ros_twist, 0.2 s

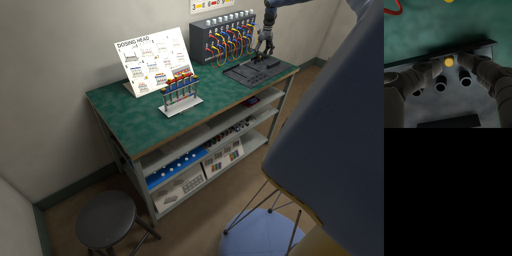R 764 -805 830, -1 1 -100, -35 -94 0, 37, tips 0 -20 176, 15 22 178, -15 56 178. Base. Camera 26 554 1474, 54 -49 -68, -67 -74 -1

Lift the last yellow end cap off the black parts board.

twist: {linear: {x: -0.001, y: 0.001, z: -0.005}, angular: {x: 0.00, y: 0.00, z: 0.00}}
gripper: {position: 0.034}
thumb: {thumb_x: 0.000, thumb_y: 0.010, thumb_z: 0.000}
index: {index_x: 0.000, index_y: -0.012, index_z: -0.003}
middle: {middle_x: 0.000, middle_y: 0.000, middle_z: 0.000}
cmd_vel: {linear: {x: 0.000, y: 0.000}, angular: {z: 0.00}}
